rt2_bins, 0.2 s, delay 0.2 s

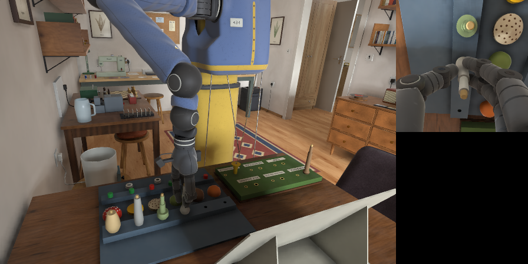R 732 -522 836, 0 1 -100, -100 -1 0, 7, tips 0 -17 177, 15 10 178, -15 16 178. Base. Camera 1310 -721 1293, -86 35 -36, 37 93 3

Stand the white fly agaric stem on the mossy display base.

0 127 130 144 128 128 128 255 128 128 128 128 128 128 128 128 128 128 128 128
